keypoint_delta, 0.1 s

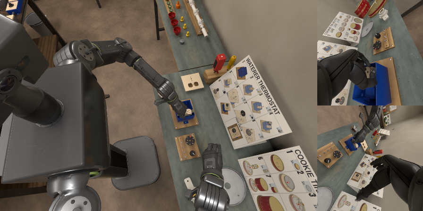R 169 639 50, 50 87 6, -12 0 99, 81, tips 13 -10 103, 18 89 104, 3 90 105, -11 90 102, -24 88 86. L 67 864 321, 9 99 8, -67 0 74, 10, tips 14 -23 91, 15 -56 92, 5 -37 61, -8 -34 54, -18 -32 49. Base. Camera 953, -5 92 40, 100 6 0

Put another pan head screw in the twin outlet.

R500500500500500500500500500t500500500i500500500m500500500r500500500l500500500 L501496500503499496497499503t500501500i500500500m500500501r500501502l500500500 B500500500
